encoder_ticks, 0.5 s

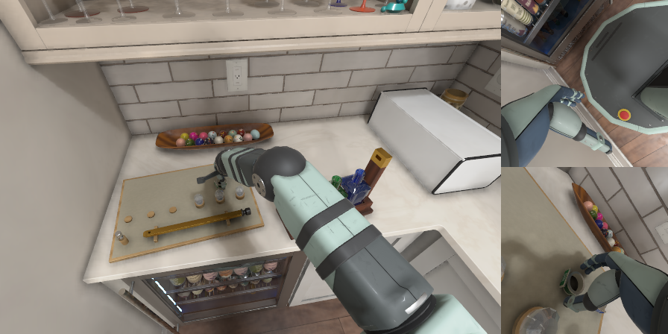R joints 104 -15 3 55 8 -12 10, 686 -63 949, 0 1 -100, 100 3 0, 55, tips 12 6 104, 20 73 106, 5 74 105, -9 34 55. L joints 16 -2 -2 34 1 18 3, 27 189 480, -61 0 -79, -79 0 61, 81, tips 13 10 103, 18 -89 104, 3 -89 105, -11 -90 102. Torso joints 827. Base. Head -15 45. Camera 133 -21 1562, 68 -19 -71, -26 -96 0
3232,1874,2087,2676,2139,1916,2160,55,12,6,104,20,73,106,5,74,105,-9,34,55,2227,2027,2029,2440,2065,2258,2078,81,13,10,103,18,-89,104,3,-89,105,-11,-90,102,827,0,0,2048,1874,2560

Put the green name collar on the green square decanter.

3214,1873,2084,2662,2142,1917,2160,50,12,10,104,20,71,106,5,70,105,-8,33,55,2226,2027,2029,2440,2065,2258,2078,81,13,10,103,18,-89,104,3,-89,105,-11,-90,102,827,0,0,2048,1874,2560
